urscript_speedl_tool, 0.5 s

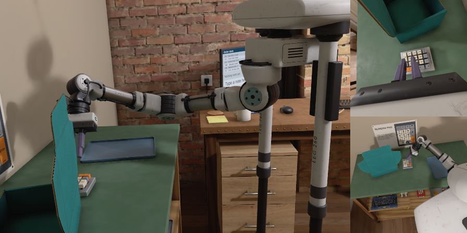R -312 364 944, 0 80 -60, -100 2 1, 13. Base. Camera 475, -1 27 96, 100 5 0

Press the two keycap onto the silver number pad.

speedl(in_tool([-0.027, 0.000, -0.118, 0.01, 0.03, 0.01]), a=5)
rq_move(116)
set_base([0.000, 0.000, 0.000])
